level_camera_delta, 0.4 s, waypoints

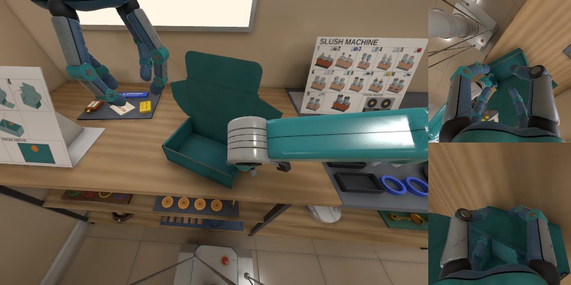R 95 362 251, 18 87 46, -91 33 -25, 45, tips 0 -29 123, 29 0 123, 0 29 123, -29 0 123. L -109 92 184, 1 100 0, -98 1 19, 50, tips 0 32 123, 31 0 123, 0 -31 123, -32 0 123. Base. Head 4 49. Camera 1220, 0 76 65, 100 0 0

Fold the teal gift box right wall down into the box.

R505526513500500500499t500500500i500500500m500499500r501500500 L500500500t500500499i500500499m500500500r500500500 E501499
